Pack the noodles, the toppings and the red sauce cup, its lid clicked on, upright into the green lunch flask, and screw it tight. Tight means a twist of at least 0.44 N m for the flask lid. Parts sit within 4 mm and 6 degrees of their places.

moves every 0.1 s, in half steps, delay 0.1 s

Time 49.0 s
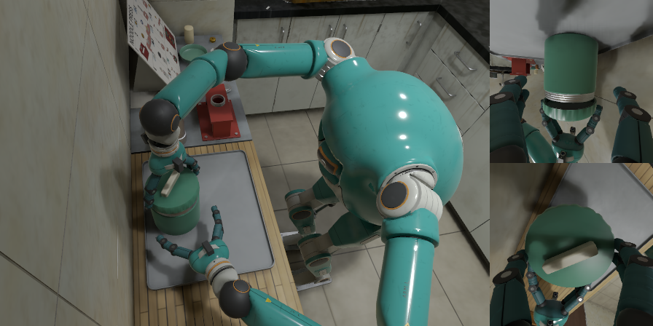C553 R470677363500600500565500576126t500426646i512569647m488569647e501633430 L482692343451534580415500448126t500575645i512426646m488426646e578664265

hold
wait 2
Lt500501500
Lt500505498i500495498m500496498
Lt500514492i500486493m500486493
Lt500522485i500477486m500477486
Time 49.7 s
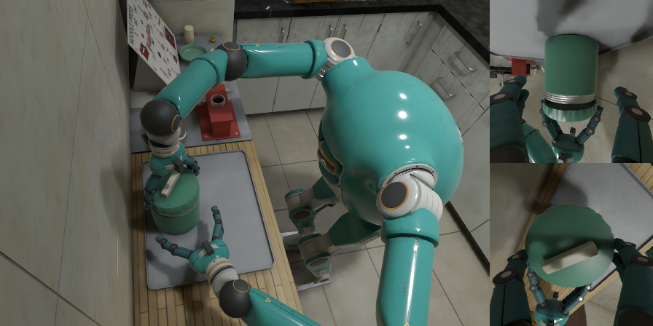C553 R470677362499600500565500576126t500426646i512569647m488569647e501633430 L482692343451535580415500448126t500579643i512422645m488422644e578663265

Rt500540506m500469504 Lt500522482i500476484m500476484
Lt500516487m500483488
hold
hold
hold
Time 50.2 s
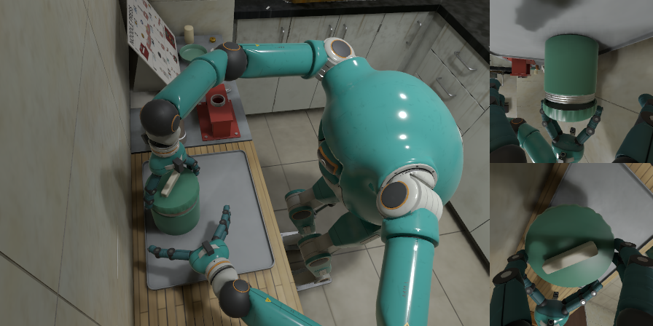C553 R470677362499600500565500576126t500426645i512569647m488568647e501633430 L482692343451535580415500448126t500602626i512398629m488398629e578663265

R502502500500500502500 L495506507t500496504i500504503m500505503
R504506501501500504500 L492512515t500495504i500505503
R502508502501500504500 L489518521t500495504i500505503m500505503
R500506502501500504500 L486522524t500492506i500505502m500505502
R500506502 L484522526t500494505i500505503m500505503
